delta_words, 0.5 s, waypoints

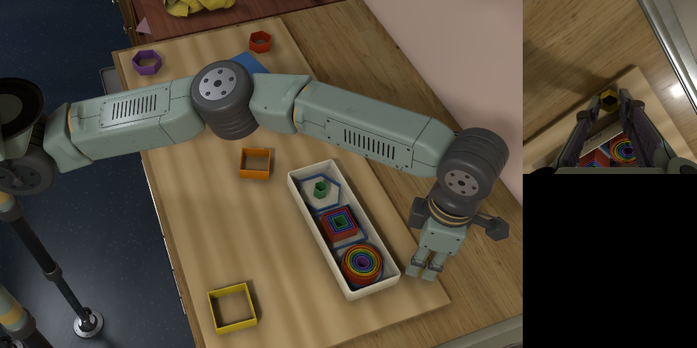R 263 774 414, 0 100 0, -29 0 -96, 29. Base. Camera 1727, 0 80 60, 100 -1 0

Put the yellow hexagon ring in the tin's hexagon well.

R left 18 up 46 away 17 cw 3 close 4 B500500500
